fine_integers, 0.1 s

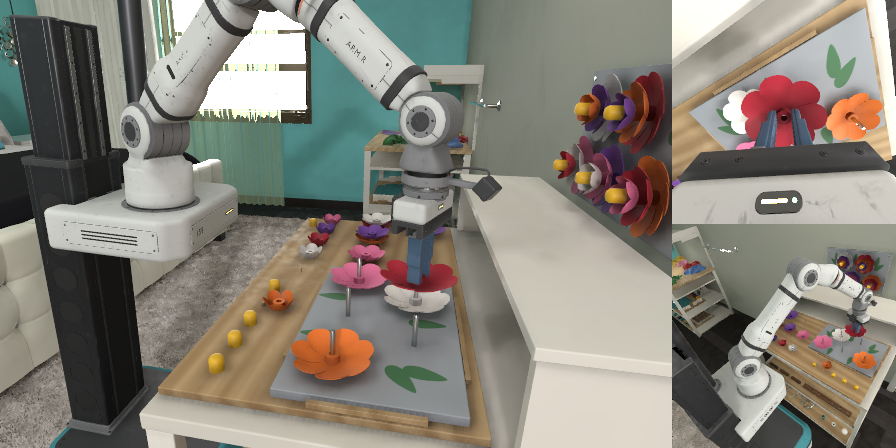R 678 -245 885, -1 1 -100, -42 -91 0, 20. Base. Camera 647 -823 1148, -16 94 -32, 99 17 1
67795,-24530,88459,-30625,6763,117,2005,0,0,0

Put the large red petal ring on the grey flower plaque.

67697,-28354,87363,-30556,7138,28,1149,-1,-1,0
